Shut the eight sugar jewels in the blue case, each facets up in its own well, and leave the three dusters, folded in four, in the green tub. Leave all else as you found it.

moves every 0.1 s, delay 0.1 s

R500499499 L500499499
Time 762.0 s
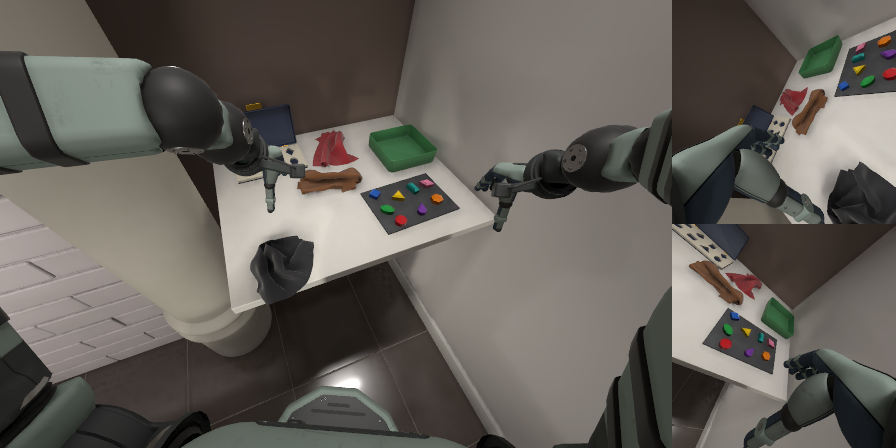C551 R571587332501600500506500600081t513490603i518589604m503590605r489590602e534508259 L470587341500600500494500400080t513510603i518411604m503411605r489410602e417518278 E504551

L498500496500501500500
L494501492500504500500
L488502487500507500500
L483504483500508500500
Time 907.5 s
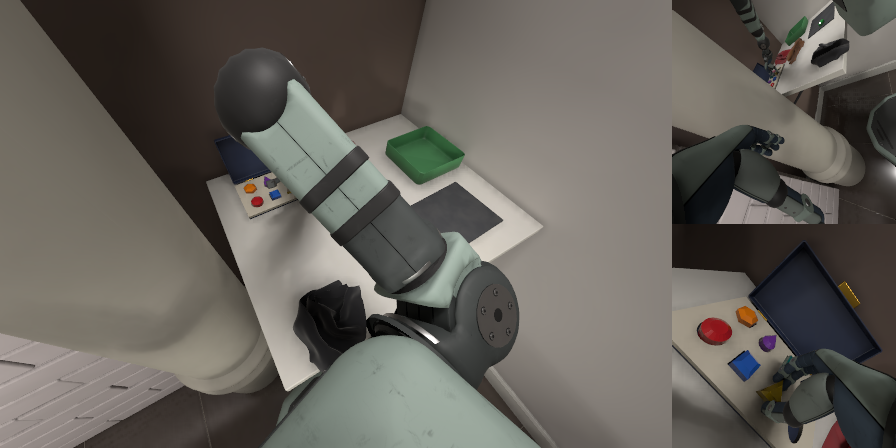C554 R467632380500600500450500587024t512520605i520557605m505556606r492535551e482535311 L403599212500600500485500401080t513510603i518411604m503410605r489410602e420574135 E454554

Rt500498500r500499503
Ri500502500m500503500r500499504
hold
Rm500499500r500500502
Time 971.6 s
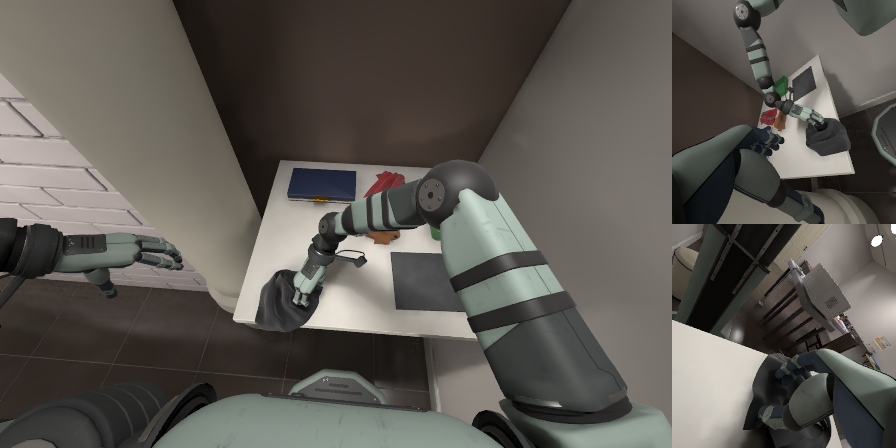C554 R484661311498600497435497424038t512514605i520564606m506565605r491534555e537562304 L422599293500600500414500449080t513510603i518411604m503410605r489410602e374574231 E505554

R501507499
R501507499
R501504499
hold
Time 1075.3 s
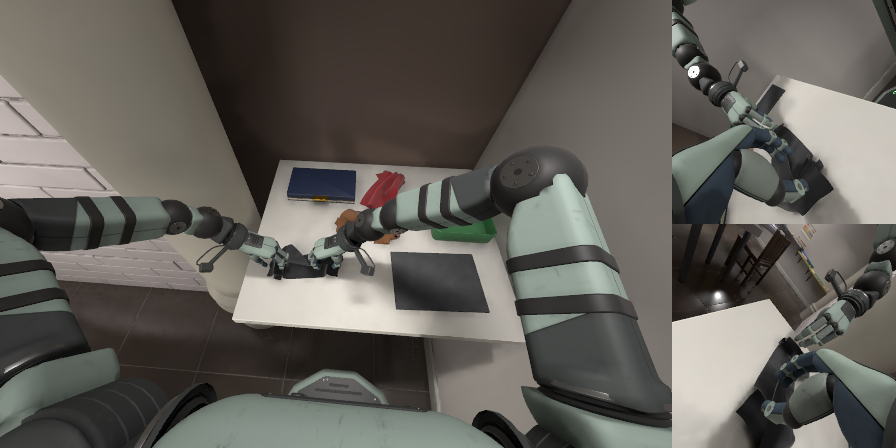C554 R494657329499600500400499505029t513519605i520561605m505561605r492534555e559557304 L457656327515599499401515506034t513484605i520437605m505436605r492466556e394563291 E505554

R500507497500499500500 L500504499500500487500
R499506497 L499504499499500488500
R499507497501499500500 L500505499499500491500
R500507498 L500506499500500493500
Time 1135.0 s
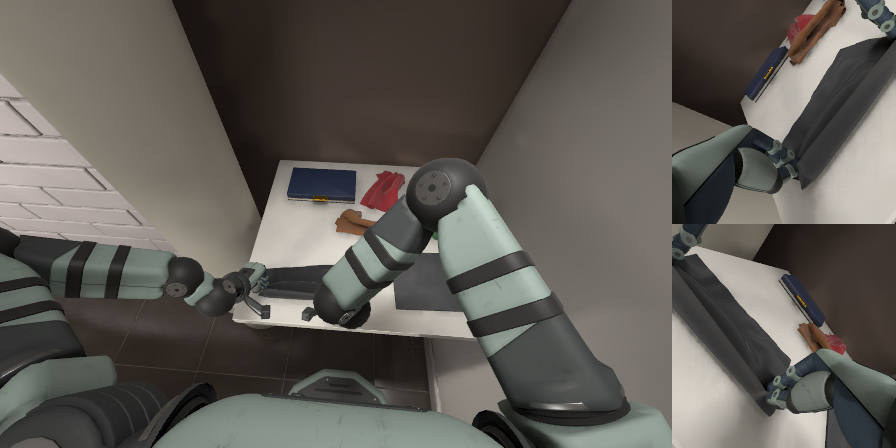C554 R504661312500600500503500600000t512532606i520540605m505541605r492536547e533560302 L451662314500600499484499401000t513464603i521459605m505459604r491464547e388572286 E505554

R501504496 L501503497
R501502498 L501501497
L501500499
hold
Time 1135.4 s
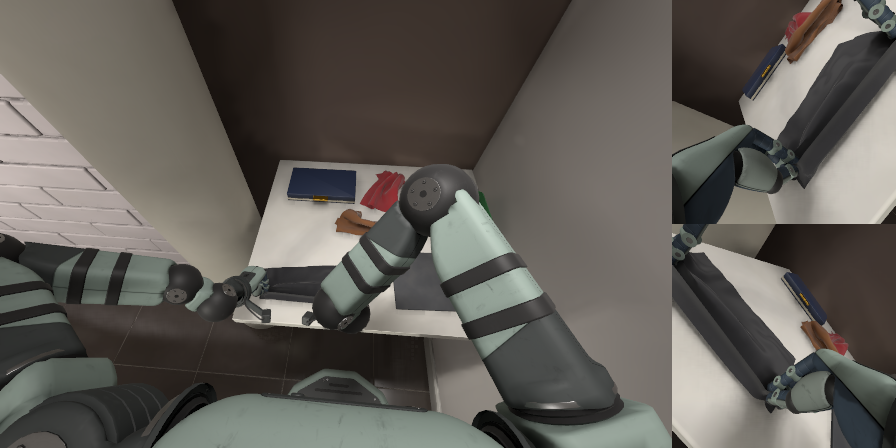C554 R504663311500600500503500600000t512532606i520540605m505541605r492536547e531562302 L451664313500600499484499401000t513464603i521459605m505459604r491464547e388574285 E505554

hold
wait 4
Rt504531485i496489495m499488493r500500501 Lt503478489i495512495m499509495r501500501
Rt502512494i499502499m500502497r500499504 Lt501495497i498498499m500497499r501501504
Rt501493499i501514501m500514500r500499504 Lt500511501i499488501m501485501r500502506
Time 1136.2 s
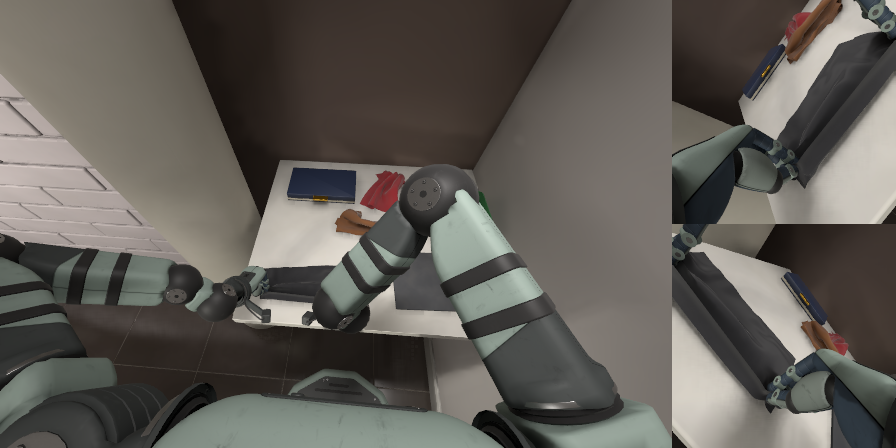C554 R504663311500600500503500600000t512532606i520540605m505542605r492536547e531562302 L451664313500600499484499401000t513464603i521458605m505459604r491464547e388574285 E505554

Rt501487499i501517500m501516500r500498506 Lt500516501i499488499m501484501r500501505
Rt500484500i500516499m500514501r500499505 Lt500517502i499486499m501485501r500501504
Rt499491500i500508500m500506501 Lt500509501i499491500m500494501r500501503
Rt500498500i500502500 Lt500503500i500496500m500498500
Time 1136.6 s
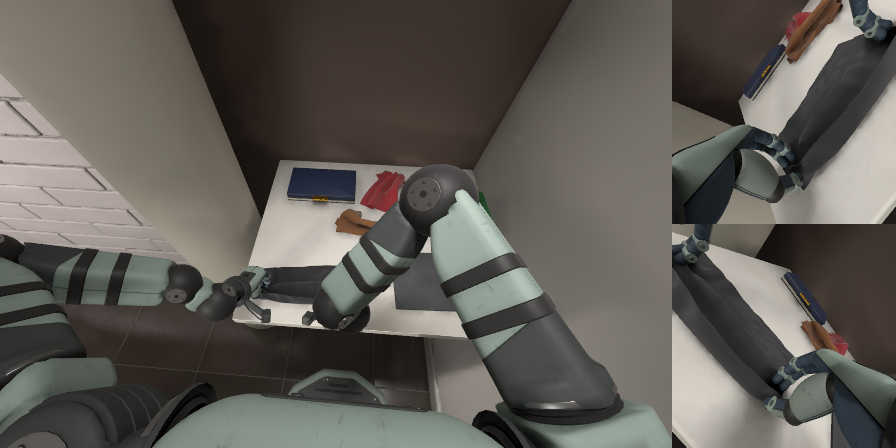C554 R504664311500600500503500600022t513522604i520557605m505557605r492534554e531562302 L451664313500600499484499401021t513478604i520446605m505443605r492466554e388574285 E505554

hold
hold
hold
hold
R500500497499500500500 L501499497499500501500
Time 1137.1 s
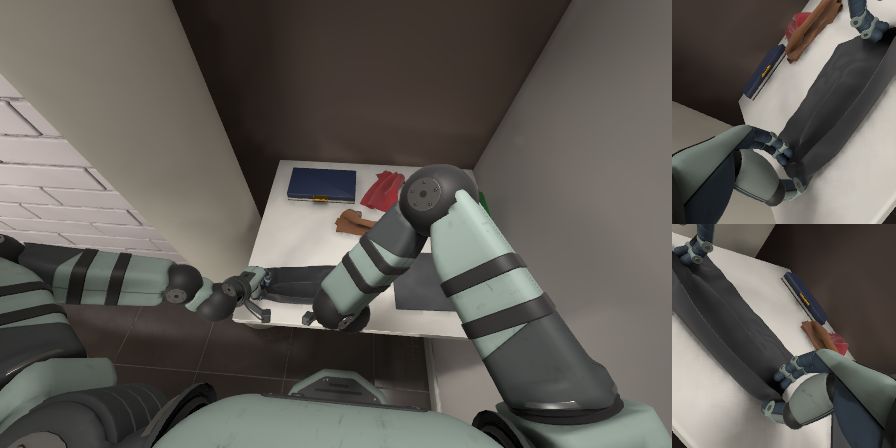C554 R504664310500600500503500600026t513520604i520559605m505559606r492534555e531562302 L451664313500600499484499401026t513480604i520442605m505441605r492467556e388574285 E505554

R500500495498500500500 L501499495498500501500
R499499493497500500500 L502499493497500500500
R499499491496500500500 L502500491496500500500
R498499490496500501500 L501499490496500501500
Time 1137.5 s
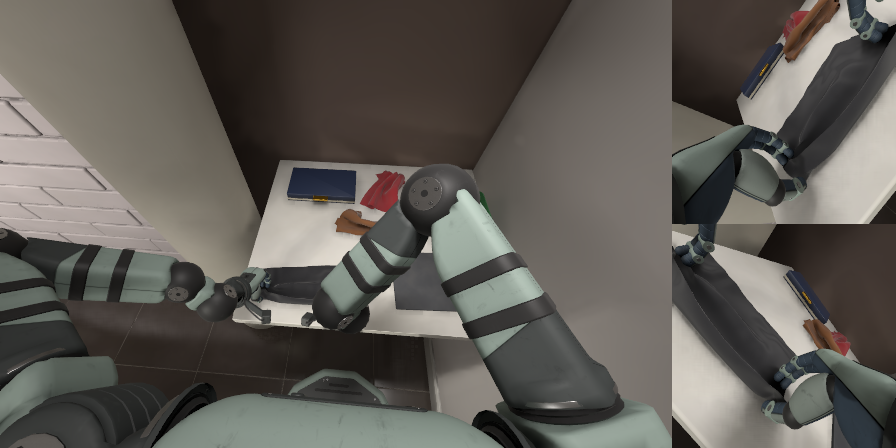C554 R503664309500600497503503600026t513520604i520559605m505559606r492534555e531562302 L451664311499600496484496401026t513480604i520442605m505441605r492467556e389573287 E505554

R498499491496500501500 L501499490495500501500
R499499492495500500500 L502499490495500501500
R499499491495500500500 L502499491496500501500
R499499491496500500500 L501499491496500501500
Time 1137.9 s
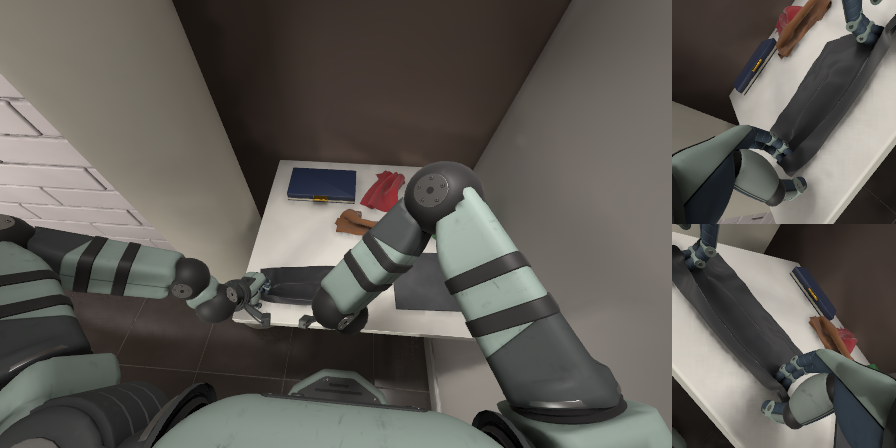C554 R502663305500599490503510599026t513520604i520559605m505559606r492534555e533561303 L451664307498599489484489402026t513480604i520442605m505441605r492467556e392570290 E505554

R499499491496500500500 L500499491495500501500
R499499491495500500500 L500499491495500501500
R499499491495500500500 L501499492496500501500
R500499493497500500500 L501499493496500501500
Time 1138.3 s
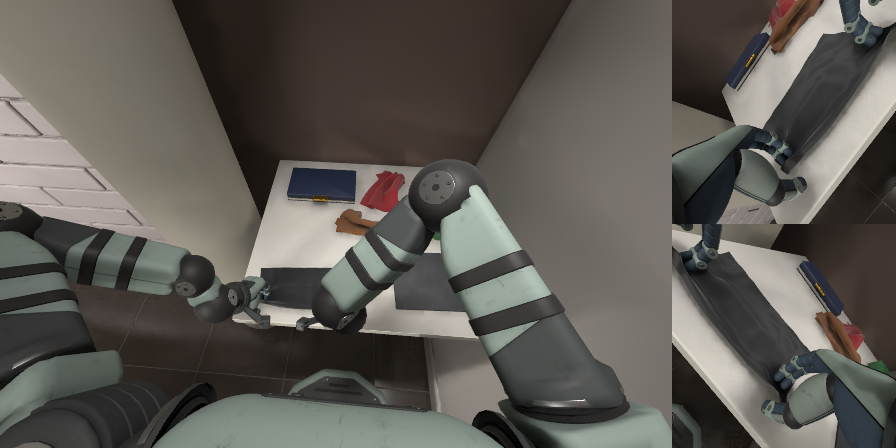C554 R501663301500599483503517598026t513520604i520559605m505559606r492534555e534560303 L451664304497598483484482403026t513480604i520442605m505441605r492467556e395568293 E505554

R500500495498500500500 L501499494
R500500497 L501499496499500501500
hold
hold
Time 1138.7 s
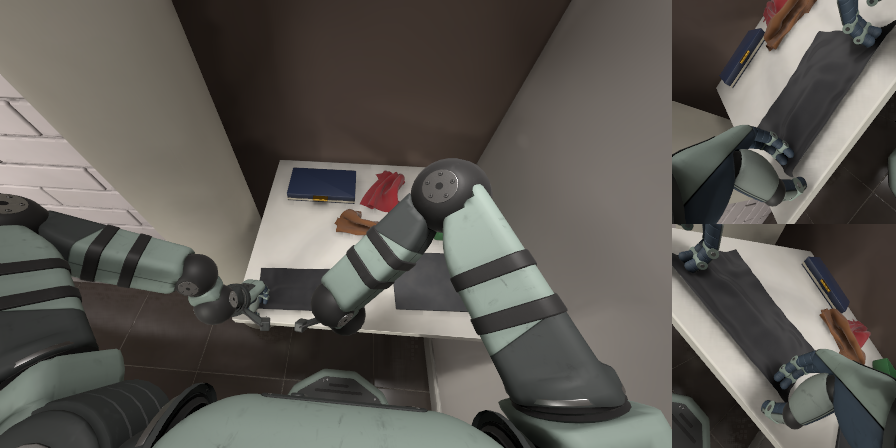C554 R501663299500598479503521598026t513520604i520559605m505559606r492534555e534560303 L451664301496598479485478404026t513480604i520442605m505441605r492467556e396566295 E505554

R501497499500499501500t500498500i500501500m500501499 L500498501
R501495500500498501500t500495500i500505500m500505499 L500495502
R500493501501496500500 L499492503500499500500
R500491501502495500500i500503500m500503500 L498490505
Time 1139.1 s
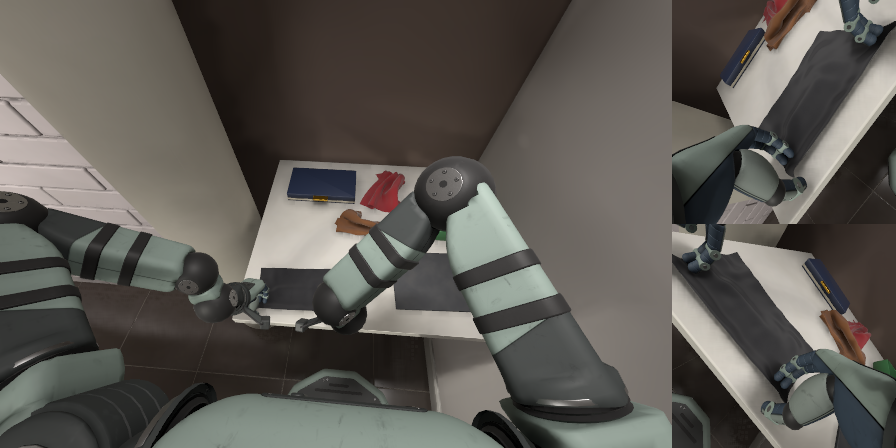C554 R501662299499598479501521598029t513518604i520561605m505561605r492534555e536560303 L451663302496598479485478404026t513480604i520442605m505441605r492467556e396565294 E505554

R499490502502494500500 L497488507
R497490503502492500500 L497486508501500500500
R496491504502490501500 L496486509502500500500
R495492504502489501500 L495486510502499500500e489497487
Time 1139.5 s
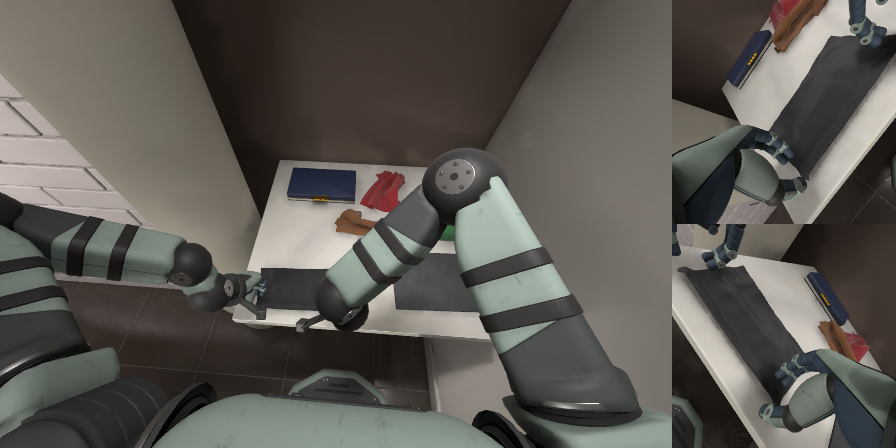C554 R500658301502598482492518598035t513516604i520563605m505564605r492534555e537556303 L449658306496598479485479403026t513480604i520442605m505441605r492467556e394561292 E505554

R495493505503487501500 L495487510502500500500e488498486
R493494505503486501500 L495487510503500499500
R493495505502486501500 L494487511504500499500
R493495505502486501500 L494487511503501500500
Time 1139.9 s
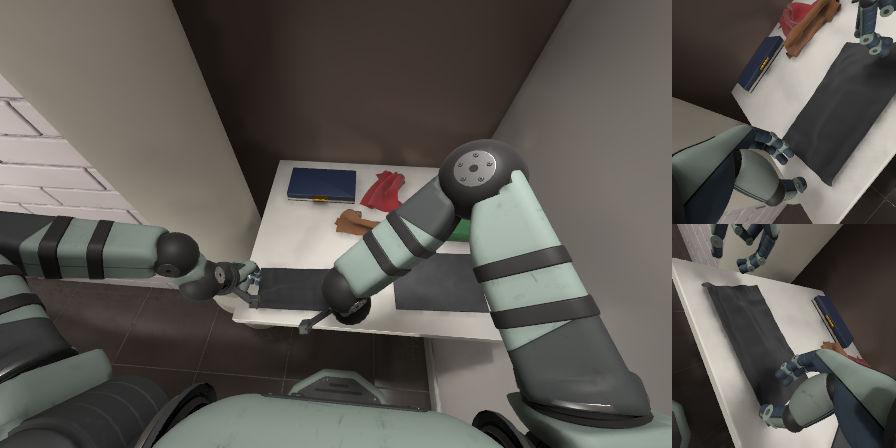C554 R497656304503599486473515595035t513515604i520563605m505564605r492534555e541553303 L447653311497598482486482403026t513480604i520442605m505441605r492467556e390560286 E505554

R493495505502486502500 L495487511503501500500
R493495505501486502500e518503502 L495487510503500500500
R493495505502486501500 L495487510503500500500
R493495505502486501500 L495487510503501500500
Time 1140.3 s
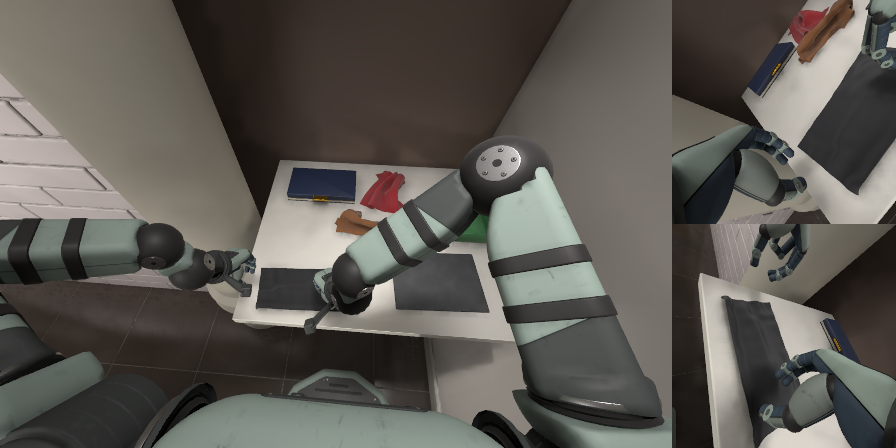C554 R494654306504599489453512587035t513515604i520563605m505564605r492534555e548553304 L444647316498599487485487402026t513480604i520442605m505441605r492467556e386559280 E505554

R493495505502486501500 L494487510503501499500
R493496505502486501500 L495488510503501499500
R493495505502486502500 L495488510503501500500
R494495505502486502500 L496489509502502500500
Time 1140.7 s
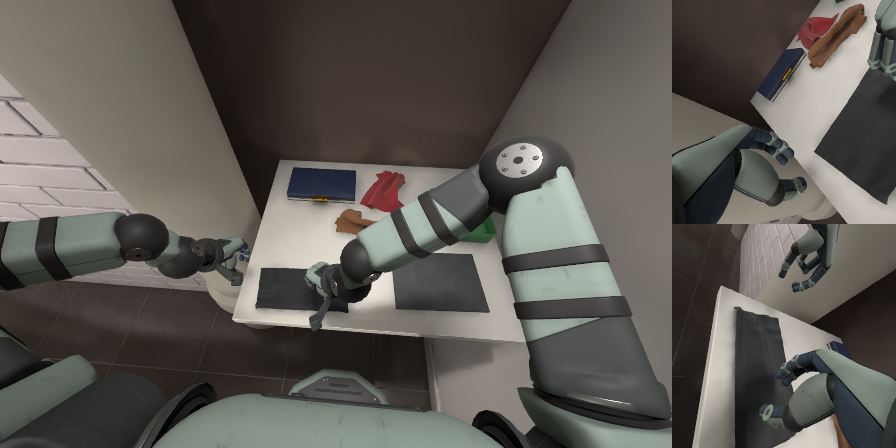C554 R490652309505600493435509575035t513515604i520563605m505564605r492534555e553553304 L441642321499600491483491402026t513480604i520442605m505441605r492467556e383559275 E505554

R494496505502486501500 L496489509502502500500
R493498504501486501500 L496490508502502500500
R493500503501487501500 L496490508502503500500
R494501504501488501500 L496491508502503499500
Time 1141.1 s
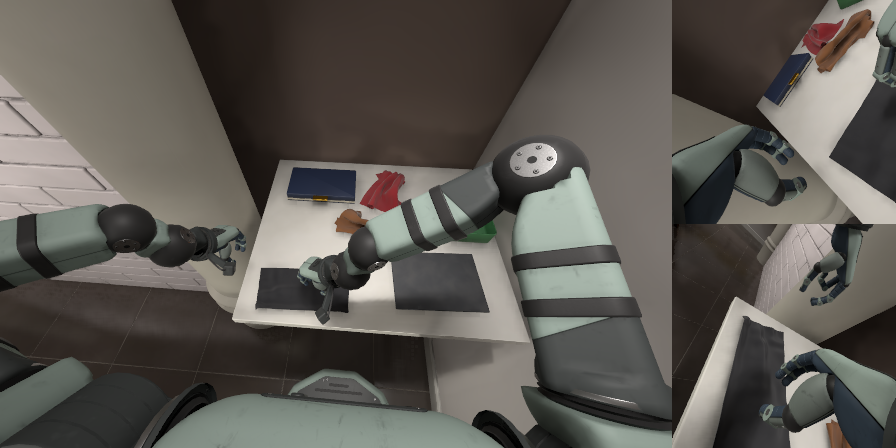C554 R487650312505600496420506560035t513515604i520563605m505564605r492534555e556553304 L439637326499600495480494402026t513480604i520442605m505441605r492467556e381560271 E505554

R495502503500488501500 L496490508502503499500
R495503503500488502500 L496490508502502500500
R495503503501488502500 L497491507502502500500
R495504503501488501500e501508502 L498493505502502500500
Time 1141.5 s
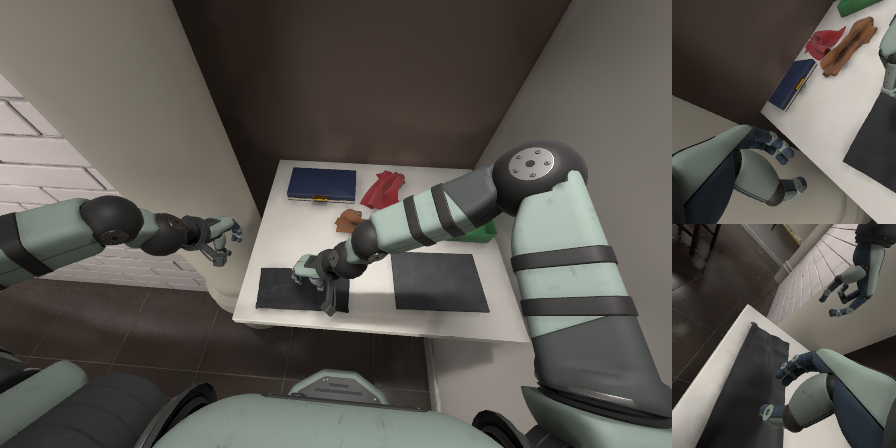C554 R484651314503600498410504544035t513515604i520563605m505564605r492534555e558555304 L436634330499600497476497403026t513480604i520442605m505441605r492467556e379561268 E505554

R495504502500488501500e500508502 L499495504
R495503502500488501500e498508502 L499496502501501500500
R495503503501488501500 L500497500
R495504503501488501500
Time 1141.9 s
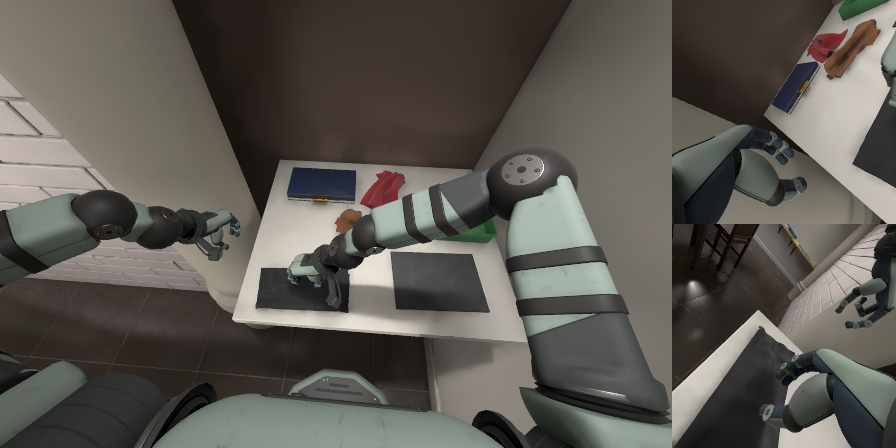C554 R481653316502600499403503526035t513515604i520563605m505564605r492534555e557558305 L435631332499600499474499403026t513480604i520442605m505441605r492467556e379561267 E505554

R496503502500490501500 L501499499
R497502501500492501500
R498502501500494501500
R498501501500495501500
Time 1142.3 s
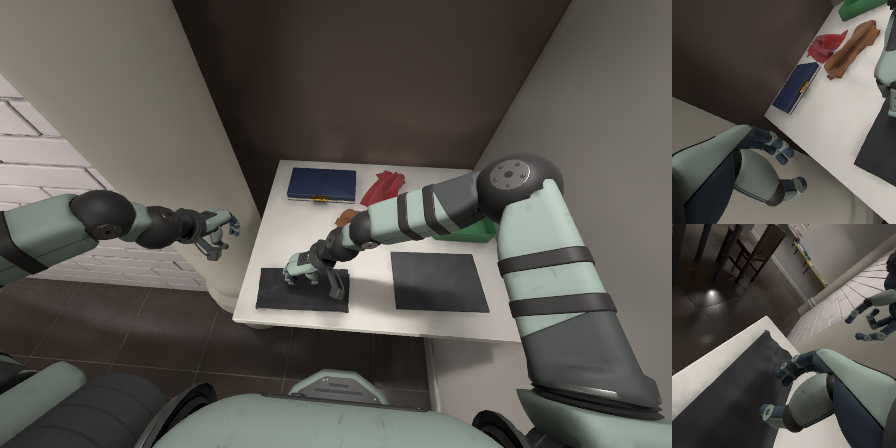C554 R479655317501600499401501511035t513515604i520563605m505564605r492534555e556560305 L435631332499600499474499404026t513480604i520442605m505441605r492467556e379562267 E505554

hold
hold
hold
R501503498
